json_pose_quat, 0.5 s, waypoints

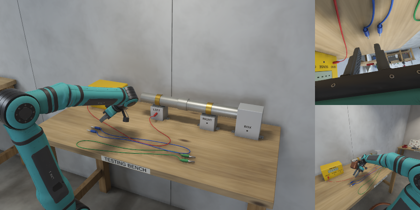R 470 -38 78, 18 70 -69, -97 25 0, 29. Camera -767 -556 761, 89 16 -42, 17 -99 -1
{"arm": {"position": [0.470, -0.038, 0.078], "rotation": [0.310, -0.565, 0.726, 0.239], "gripper": 0.029}}

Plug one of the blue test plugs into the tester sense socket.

{"arm": {"position": [0.479, 0.000, 0.026], "rotation": [0.307, -0.572, 0.721, 0.243]}}
